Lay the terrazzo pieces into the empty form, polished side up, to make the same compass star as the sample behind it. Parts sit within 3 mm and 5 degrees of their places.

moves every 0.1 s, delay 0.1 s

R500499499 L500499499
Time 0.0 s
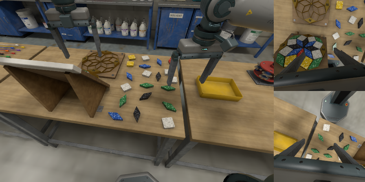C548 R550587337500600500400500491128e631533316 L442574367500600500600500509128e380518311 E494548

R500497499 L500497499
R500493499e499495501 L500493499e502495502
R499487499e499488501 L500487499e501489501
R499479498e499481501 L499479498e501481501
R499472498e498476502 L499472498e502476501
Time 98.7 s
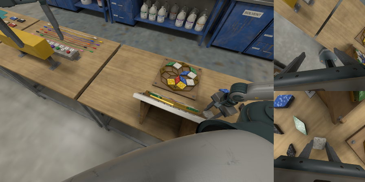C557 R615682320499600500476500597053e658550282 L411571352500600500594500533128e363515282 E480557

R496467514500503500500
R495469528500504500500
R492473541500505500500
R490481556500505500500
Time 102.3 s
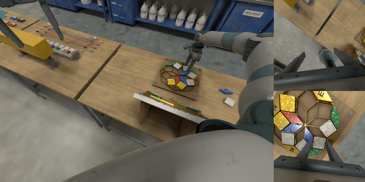C557 R602676416500600500505500600060e617572340 L411571351500600500594500533128e363515281 E480557

R499490498e498494504
R500483498500501500500
R505479495500504500500
R511480489500507500493
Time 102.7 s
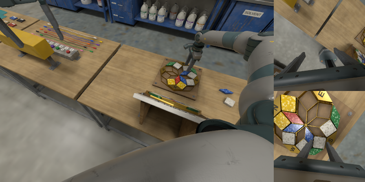C557 R602675416500600500505500600060e618570339 L411571351500600500594500533128e363515281 E480557

R521484480500511500500
R531488472500513500500
R541491464500515500500
R548494458500515500500
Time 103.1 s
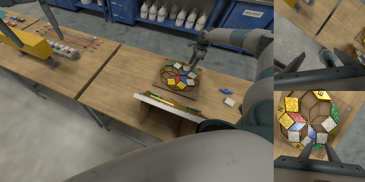C557 R607669411500600500515500599053e625566335 L411571351500600500594500533128e364515281 E480557

R553496454499516500500
R554498452499516500500
R555498452500516500500
R555498452500515500500
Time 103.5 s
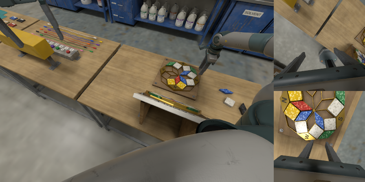C557 R622668398500600500531500595053e637563322 L411571351500600500594500533128e363515281 E480557

R555498452500515500500
R555499452500515501500
R555499452500516500500
R555500453500516500500
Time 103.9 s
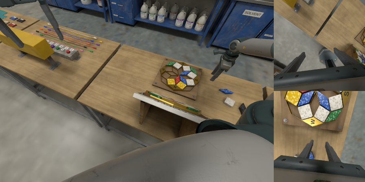C557 R639668384500600500546500589053e647559309 L411571351500600500594500533128e363515281 E480557

R550503456499516500500
R545508461499515500500
R535515469500514500500
R526520477500513500500
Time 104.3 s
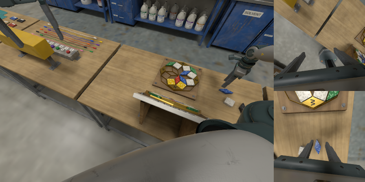C557 R656669370500600500561500579053e652556298 L411571351500600500594500533128e363515281 E480557

R515517485500509500500
hold
hold
hold
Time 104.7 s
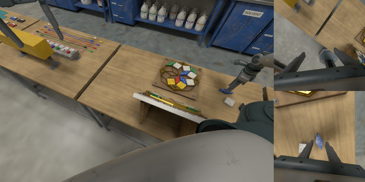C557 R662675364499600500570501572053e653556296 L411571352500600500594500533128e363515281 E480557

hold
R499506499
R499513499
R498517499
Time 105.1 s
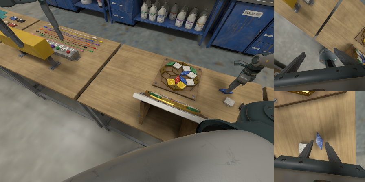C557 R663676364499600500570500571053e653556297 L411571351500600500594500533128e363515281 E480557

R499516499500501500500
R499512499
R499508499
hold
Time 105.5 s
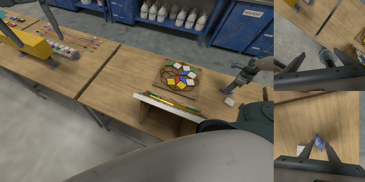C557 R662681364499600500570501571053e651558299 L411571351500600500594500533128e363515281 E480557

hold
hold
R500499498500500499460
R500499498500500499460
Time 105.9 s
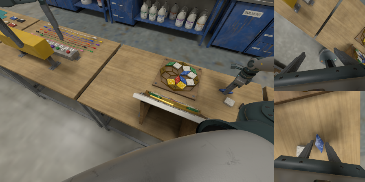C557 R662682364499600500571501571053e651559300 L411571351500600500594500533128e363515281 E480557

R500499499500500500460
R500499499500500500490
R500497499500500500490
R499490499500500500490
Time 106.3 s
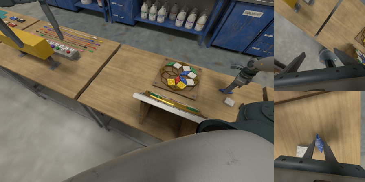C557 R662682364499600500571501571036e651559300 L411571351500600500594500533128e363515281 E480557

R498482499
R493472502501502500500
R486466506501503500500
R476467513500506500500
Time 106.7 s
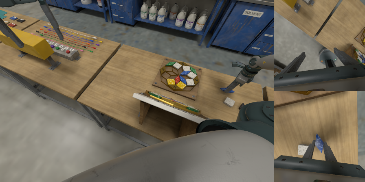C557 R661677364500600500571500570036e652557298 L411571351500600500594500533128e363515281 E480557

R465472519500507500500
R453481525500508500500
R445487530500508500500
R440492533500509500500e485510532
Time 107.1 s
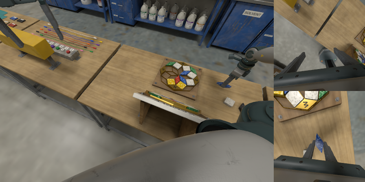C557 R651669371500600500576500565036e652555298 L410571352500600500594500533128e363515281 E480557

R438495535500509500500e480511538
R437496535500509500500e477510540
R436497535500508500500
R437497534500508500500
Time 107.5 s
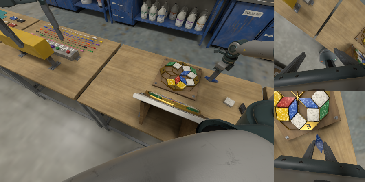C557 R632668382500600500582500557036e647558307 L411571351500600500594500533128e363515281 E480557

R437498534501508500500
R437498534501509500500
R437498535501509500500
R436498535500509500500
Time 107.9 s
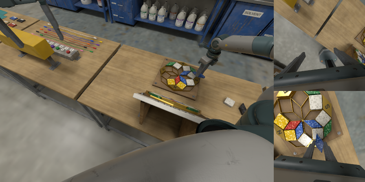C557 R613668393500600500587500549036e639562319 L411571351500600500594500533128e363515281 E480557

R437498535500508500500e457509543
R437498534500508500500e454508543
R437498534501508500500
R437497535501509500500
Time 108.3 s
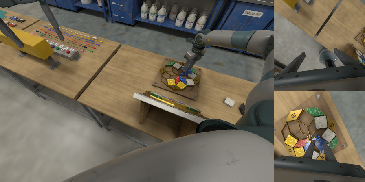C557 R595668403500600500591500542036e627565332 L411571351500600500594500533128e363515281 E480557

R438498534501509500500
R442499531501509500500
R448500527501508500500
R459503521501508500500
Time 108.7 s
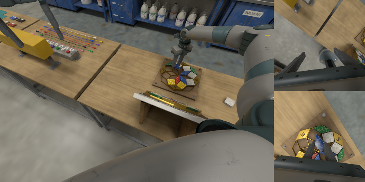C557 R577668415500600500594500533036e612568344 L411571351500600500594500533128e363515281 E480557

R470504515500507500500
R483504509500505500500
hold
hold
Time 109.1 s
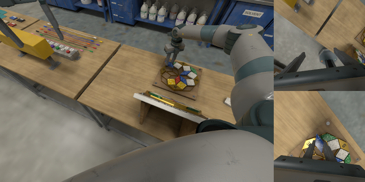C557 R565670421500600500597500525036e602570350 L411571351500600500594500533128e364515281 E480557

hold
R499498498
hold
B502503496
B508512486
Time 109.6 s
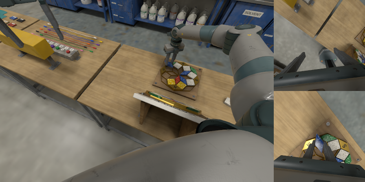C557 R565670422500600500597500524036e601571350 L411571351500600500594500533128e364515281 E480557

B517524472
B525536459
B532545449
B536550443
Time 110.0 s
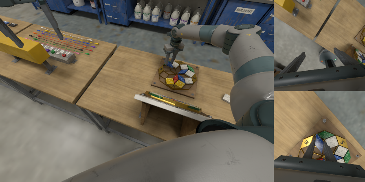C557 R564670422499600500597501524036e598571351 L410570351500600500594500533128e361515282 E480557

B537551442
B534547445
B528539453
B521529464
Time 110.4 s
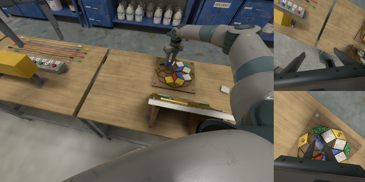C557 R565670422500600500597500525036e601571349 L411571351500600500594500533128e363515284 E480557

B512517479
hold
hold
hold
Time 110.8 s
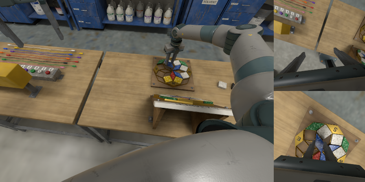C557 R566670421500600500597500525036e603570349 L411571350500600499594500533128e365514280 E480557

hold
hold
hold
hold
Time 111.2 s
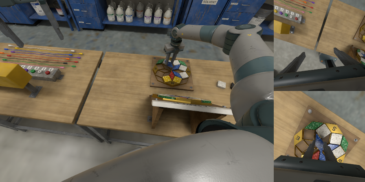C557 R565670422499600500597501524036e600571350 L411571351500600500594500533128e363515281 E480557

hold
hold
hold
hold
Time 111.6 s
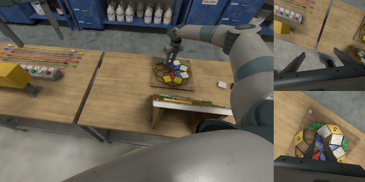C557 R565670422500600500597500524036e601570350 L411571351500600500594500533128e364515281 E480557

hold
hold
R496498498
R494499498
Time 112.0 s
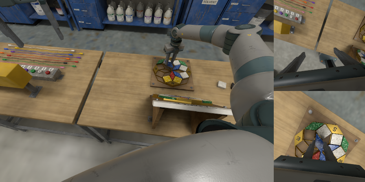C557 R565670422500600500597500524036e601571350 L411571351500600500594500533128e364515281 E480557

R493506498
R495514499
R498518499
R499518499
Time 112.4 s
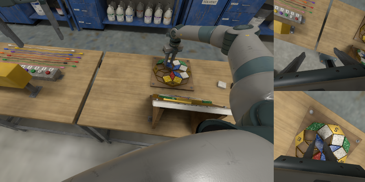C557 R563672422500600500597500525036e599572351 L411571351500600500594500533128e364515281 E480557

R500513499
R499509498500500500510
R500504498500500500507
R499500498
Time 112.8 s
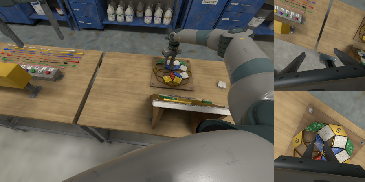C557 R563677422500600500597500525040e597575351 L411571351500600500594500533128e364515281 E480557

R499491499
R500483498
R505477494501497500500
R512476488501495500510
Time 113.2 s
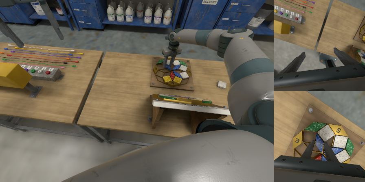C557 R563676422500600500597501525043e598574351 L411571351500600500594500533128e364515281 E480557

R523480478500492500500
R532483470500490500500
R543488461500489500500
R550492454500489500500
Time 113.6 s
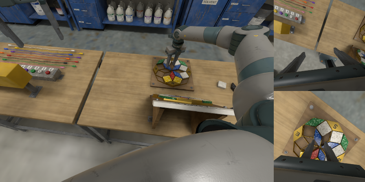C557 R567670418500600500595500530043e607569347 L411571351500600500594500533128e364515281 E480557

R555496450499489500500
R556498448499489500500
R556499448499488500500
R556498448500488500500
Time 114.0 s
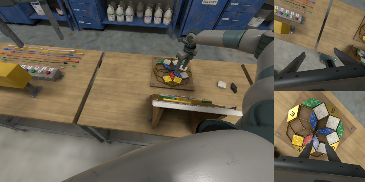C557 R585668402500600501590500543053e625566335 L411571351500600500594500533128e363515281 E480557

R556498448500488500500
R557499447500489500500
R557499447499489500500
R557499447499489500500
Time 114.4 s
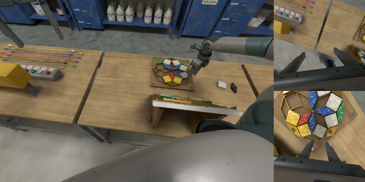C557 R600668388500600501585500553053e640562319 L411571351500600500594500533128e363515281 E480557

R557499448499489500500
R556499448500489500500
R557499448500489500500
R557498448500488500500
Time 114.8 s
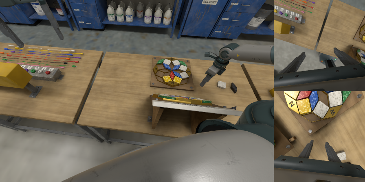C557 R618668372500600500578500563053e650557303 L411571351500600500594500533128e363515281 E480557

R557498448500488500500e519484452 Le502501503
R557498448500488500500
R556499448500489500500
R556499448500489500500
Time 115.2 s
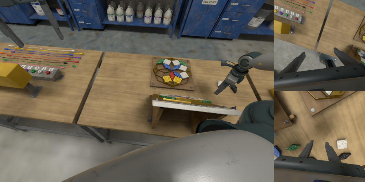C557 R636668356500600500569500572053e657551286 L411571351500600500594500533128e363515281 E480557

R557499448500489500500
R557499447499489500500e507487460
R557499448500489499500e505488462
R556499448500489499500e504491464
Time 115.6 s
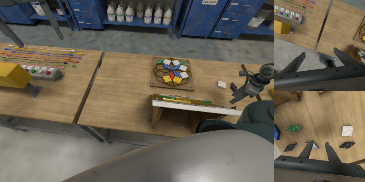C557 R656668338499600500559500581053e660546273 L411571352500600500594500533128e363515282 E480557

R557499448500488499500e503493465
R556499449500488500500e502495467
R552504452500488500500e502502474
R546510457500489500500e501507479
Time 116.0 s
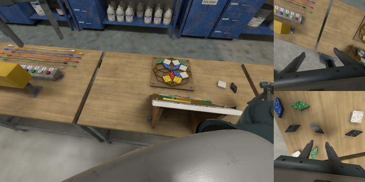C557 R671668324500600500549500587053e661543260 L411571352500600500594500533128e363515282 E480557

R536517466500489499500
R527521475500490499500
R516517485
hold
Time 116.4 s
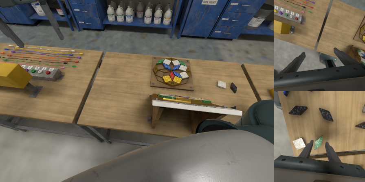C557 R686673310499600500537500593053e661545255 L410571352500600500594500533128e363515282 E480557

hold
hold
hold
R500505499
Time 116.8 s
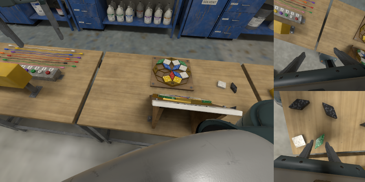C557 R688676308500600500534500594053e661547256 L410571352500600500594500533128e363515282 E480557

R500512499
R500516500
R500515499
R499511500
